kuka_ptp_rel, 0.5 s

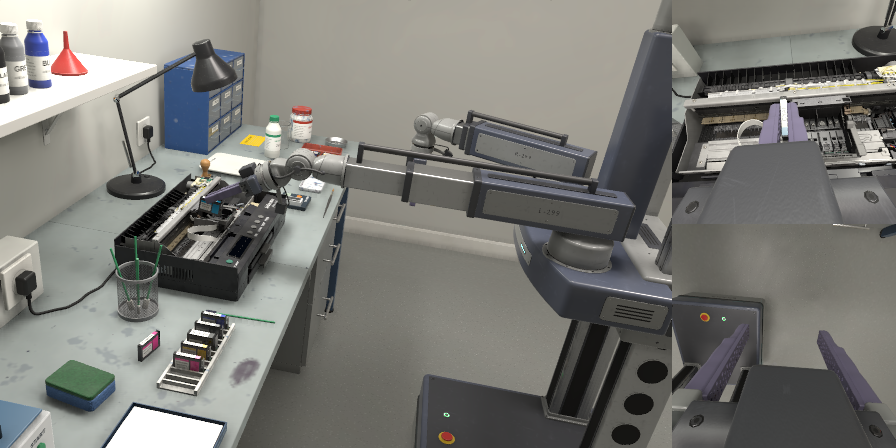R joints 26 2 8 0 -90 -26, 419 -350 837, 0 0 -100, 0 -100 0, 80. L joints 0 125 115 -1 -30 1, 896 174 957, 87 1 -50, 1 -100 0, 7. Torso joints 586. Camera 452 1423 1536, 10 -90 -43, -98 -16 11

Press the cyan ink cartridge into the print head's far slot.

L: PTP_REL {A1 -1.66, A2 4.9, A3 4.9, A4 -2.42, A5 -2.02, A6 2.95}
L: GRIP(0.0)
